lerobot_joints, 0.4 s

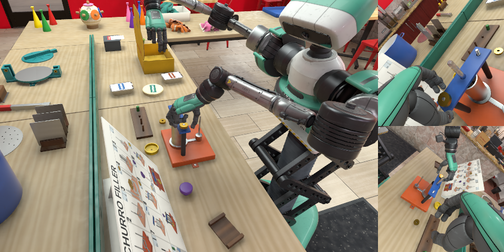R joints 129 59 -98 63 134 -103 -73, 532 -360 318, -1 0 -100, 4 100 0, 25, tips 15 27 124, 24 67 126, 6 68 125, -10 40 66, -21 39 60. L joints 119 30 -102 109 70 -60 62, 532 -27 172, 3 -2 -100, -90 43 -4, 43, tips 16 -16 125, 24 -74 125, 6 -74 125, -10 -40 66, -22 -39 60. Torso joints 204. Base. Camera 736 606 690, -26 -74 -62, -95 30 4
{"right_j1.pos": 128.8, "right_j2.pos": 59.1, "right_j3.pos": -98.5, "right_j4.pos": 62.8, "right_j5.pos": 133.5, "right_j6.pos": -102.7, "right_j7.pos": -72.7, "right_grip.pos": 27, "right_thumb_x.pos": 14.8, "right_thumb_y.pos": 26.8, "right_thumb_z.pos": 124.1, "right_index_x.pos": 24.2, "right_index_y.pos": 66.7, "right_index_z.pos": 125.6, "right_middle_x.pos": 6.1, "right_middle_y.pos": 67.8, "right_middle_z.pos": 125.3, "right_ring_x.pos": -9.7, "right_ring_y.pos": 40.2, "right_ring_z.pos": 66.0, "right_little_x.pos": -21.3, "right_little_y.pos": 39.1, "right_little_z.pos": 59.7, "left_j1.pos": 119.5, "left_j2.pos": 30.4, "left_j3.pos": -101.9, "left_j4.pos": 109.3, "left_j5.pos": 70.4, "left_j6.pos": -60.3, "left_j7.pos": 62.1, "left_grip.pos": 45, "left_thumb_x.pos": 15.8, "left_thumb_y.pos": -15.9, "left_thumb_z.pos": 124.9, "left_index_x.pos": 23.6, "left_index_y.pos": -74.0, "left_index_z.pos": 125.3, "left_middle_x.pos": 5.8, "left_middle_y.pos": -74.0, "left_middle_z.pos": 124.8, "left_ring_x.pos": -9.7, "left_ring_y.pos": -39.8, "left_ring_z.pos": 65.9, "left_little_x.pos": -21.6, "left_little_y.pos": -39.1, "left_little_z.pos": 59.9, "t1.pos": 203.7, "forward.pos": 0.0, "left.pos": 0.0, "turn_left.pos": 0.0}

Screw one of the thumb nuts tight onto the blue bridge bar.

{"right_j1.pos": 128.8, "right_j2.pos": 59.0, "right_j3.pos": -98.5, "right_j4.pos": 62.8, "right_j5.pos": 133.5, "right_j6.pos": -102.7, "right_j7.pos": -72.7, "right_grip.pos": 27, "right_thumb_x.pos": 14.9, "right_thumb_y.pos": 26.7, "right_thumb_z.pos": 124.1, "right_index_x.pos": 24.1, "right_index_y.pos": 66.8, "right_index_z.pos": 125.1, "right_middle_x.pos": 6.0, "right_middle_y.pos": 68.0, "right_middle_z.pos": 125.3, "right_ring_x.pos": -9.8, "right_ring_y.pos": 39.7, "right_ring_z.pos": 65.3, "right_little_x.pos": -21.2, "right_little_y.pos": 39.2, "right_little_z.pos": 59.6, "left_j1.pos": 119.5, "left_j2.pos": 30.4, "left_j3.pos": -101.8, "left_j4.pos": 109.1, "left_j5.pos": 70.6, "left_j6.pos": -60.4, "left_j7.pos": 61.9, "left_grip.pos": 42, "left_thumb_x.pos": 15.0, "left_thumb_y.pos": -18.7, "left_thumb_z.pos": 124.8, "left_index_x.pos": 23.6, "left_index_y.pos": -74.5, "left_index_z.pos": 125.2, "left_middle_x.pos": 5.8, "left_middle_y.pos": -74.1, "left_middle_z.pos": 124.7, "left_ring_x.pos": -9.7, "left_ring_y.pos": -39.7, "left_ring_z.pos": 65.9, "left_little_x.pos": -21.4, "left_little_y.pos": -39.1, "left_little_z.pos": 59.9, "t1.pos": 203.7, "forward.pos": 0.1, "left.pos": 0.0, "turn_left.pos": 0.0}
